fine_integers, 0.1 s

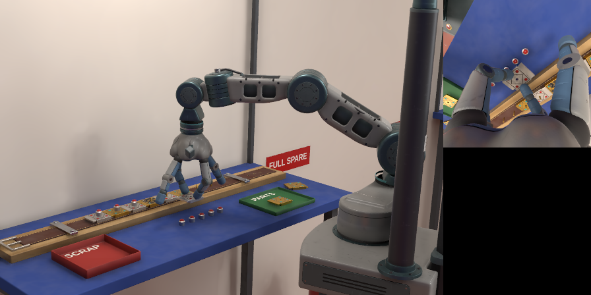R 534 -8 75, 0 -1 -100, 96 -29 0, 25, tips 0 -23 155, 105 0 152, 0 21 155, -111 0 148. Base. Camera -378 1567 703, 45 -85 -27, -88 -47 2
53450,-765,7549,25226,18618,-14,2493,0,-2266,15509,10485,0,15214,0,2127,15504,-11135,0,14838,0,0,0

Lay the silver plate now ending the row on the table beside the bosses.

51281,3883,7162,25251,18659,-21,1023,0,-716,14709,10315,0,15268,0,-324,14054,-10598,0,15188,1,0,-3
